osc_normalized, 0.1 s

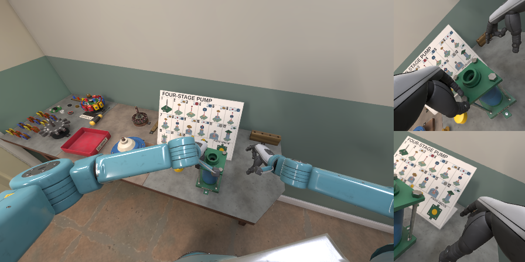R 417 -300 142, 27 26 -93, 92 -34 17, 62, tips 15 -5 124, 15 99 125, 6 43 74. L 415 -88 194, 0 0 -100, -89 46 0, 7, tips 15 -31 124, 16 -63 125, 6 -44 74. Base. Camera 113 -16 683, 68 -14 -72, -20 -98 0

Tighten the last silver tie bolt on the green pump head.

[0.000, 0.000, 0.000, 0.000, 0.000, 0.000, -0.30, 0.000, 0.000, 0.000, 0.000, 0.000, 0.000, 0.000, 0.000, 0.000, 0.002, 0.000, -0.001, 0.000, 0.000, 0.000, 0.92, 0.000, 0.000, 0.000, 0.000, 0.000, 0.000, 0.000, 0.000, 0.000, 0.000, 0.000, 0.000]
